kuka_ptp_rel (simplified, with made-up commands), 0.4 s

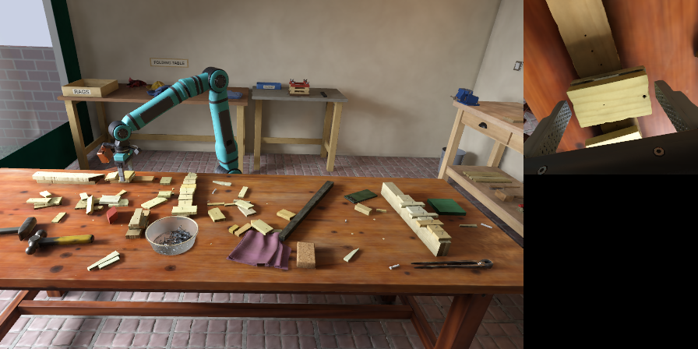R joints 52 3 112 0 65 38, 424 -469 811, 0 0 -100, 100 -1 0, 97. Base. Camera 1891 183 1543, -90 1 -44, 0 100 4

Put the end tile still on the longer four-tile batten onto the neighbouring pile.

PTP_REL {A1 1.79, A2 0.32, A3 -4.78, A4 0.38, A5 4.21, A6 -3.92}
